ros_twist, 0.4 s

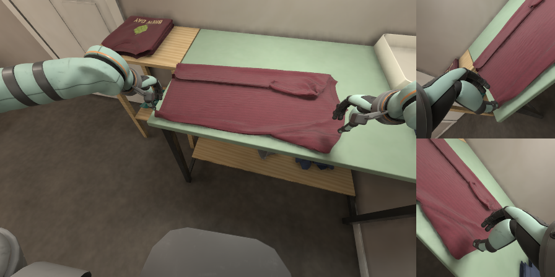R 500 -282 111, 0 0 -100, 100 -1 0, 31, tips 13 18 105, 18 61 105, 4 61 105. L 524 243 100, 0 0 -100, -100 7 0, 31, tips 13 -18 104, 18 -61 105, 3 -61 105. Base. Camera 181 12 477, 52 11 -85, 15 -99 -3

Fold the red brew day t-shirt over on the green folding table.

right_twist: {linear: {x: -0.022, y: 0.003, z: -0.031}, angular: {x: 0.00, y: 0.00, z: 0.00}}
right_gripper: {position: 0.036}
right_thumb: {thumb_x: 0.000, thumb_y: -0.008, thumb_z: 0.000}
right_index: {index_x: 0.000, index_y: 0.008, index_z: 0.000}
right_middle: {middle_x: 0.000, middle_y: 0.008, middle_z: 0.000}
left_twist: {linear: {x: 0.000, y: -0.023, z: -0.024}, angular: {x: 0.00, y: 0.01, z: 0.06}}
left_gripper: {position: 0.028}
left_thumb: {thumb_x: 0.000, thumb_y: -0.003, thumb_z: 0.000}
left_index: {index_x: 0.000, index_y: 0.005, index_z: 0.000}
left_middle: {middle_x: 0.000, middle_y: 0.000, middle_z: 0.000}
cmd_vel: {linear: {x: 0.000, y: 0.000}, angular: {z: 0.000}}
